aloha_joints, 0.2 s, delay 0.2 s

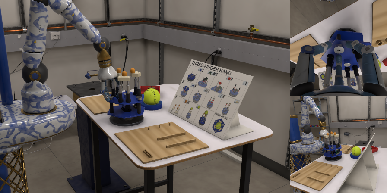R joints 10 4 -2 135 -3 34 -46, 383 -78 137, 12 -6 -99, 81 59 6, 42, tips 0 -29 146, 26 14 147, -25 15 147. Torso joints 562. Base. Camera -172 -1566 650, 42 85 -31, 89 -45 -1
[0.180, 0.069, -0.037, 2.353, -0.047, 0.591, -0.803, 0.30, 0.000, -0.029, 0.146, 0.026, 0.014, 0.147, -0.025, 0.015, 0.147, 0.562, 0.000, 0.000, 0.000]

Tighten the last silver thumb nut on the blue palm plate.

[0.171, -0.020, -0.032, 2.358, -0.052, 0.677, -0.788, 0.42, 0.000, -0.040, 0.146, 0.034, 0.020, 0.147, -0.034, 0.020, 0.147, 0.562, 0.000, 0.000, 0.000]
